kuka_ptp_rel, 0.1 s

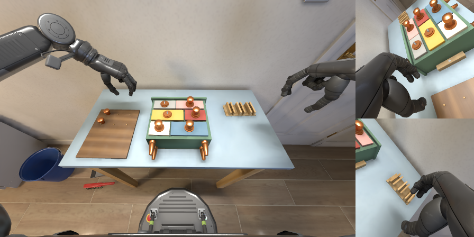R joints 148 88 -107 123 99 -82 19, 381 -344 230, 0 0 -100, 94 33 0, 55, tips 15 12 125, 24 81 125, 6 82 125, -10 40 66, -22 39 59. L joints 112 54 -96 89 128 -73 -54, 499 215 156, 0 -1 -100, -8 100 -1, 38, tips 15 -20 124, 23 -74 126, 6 -74 125, -10 -41 66, -21 -39 59. Torso joints 211. Base. Head 0 46. Camera 133 -1 468, 60 0 -80, 0 -100 0

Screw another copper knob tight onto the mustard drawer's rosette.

R: GRIP(54.7)
L: PTP_REL {A1 -0.25, A2 3.70, A3 -0.39, A4 1.63, A5 -2.68, A6 2.43, A7 4.12}
